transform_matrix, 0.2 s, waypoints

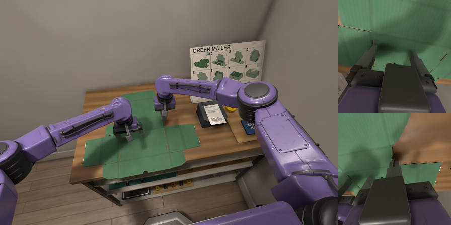R 598 -88 837, 1 7 -100, -2 -100 -7, 2. L 533 82 810, 1 0 -100, -2 -100 0, 94. Base. Head -12 52. Camera 123 -15 1481, 60 -13 -79, -21 -98 0
right matrix: 1.000 -0.022 0.007 0.598 -0.022 -0.997 0.072 -0.088 0.005 -0.072 -0.997 0.837; gripper: 0.002
left matrix: 1.000 -0.018 0.006 0.533 -0.018 -1.000 -0.001 0.082 0.006 0.001 -1.000 0.810; gripper: 0.094
base: 0.000 0.000 0.000
head: -0.211 0.908

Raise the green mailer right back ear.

right matrix: 1.000 -0.022 0.001 0.593 -0.022 -0.997 0.074 -0.085 0.000 -0.074 -0.997 0.837; gripper: 0.000
left matrix: 1.000 -0.018 0.003 0.529 -0.018 -1.000 0.000 0.085 0.003 0.000 -1.000 0.799
